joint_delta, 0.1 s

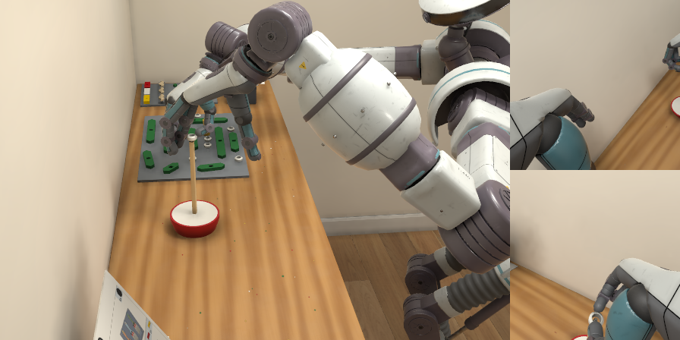R joints 113 5 -63 85 64 -75 53, 745 309 256, -19 32 -93, 87 49 -1, 8, tips 24 37 134, 27 75 136, 9 55 83. L joints 52 90 18 98 90 -91 8, 575 644 422, 0 0 -100, -100 0 0, 119, tips 21 14 152, 30 -130 154, 6 -130 154. Torso joints 362. Base. Camera 276 1542 904, 21 -85 -49, -97 -25 1

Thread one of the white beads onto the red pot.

R490501496503492506501492t500503499i500496498m500500500 L500499500500499499500500 B500500500
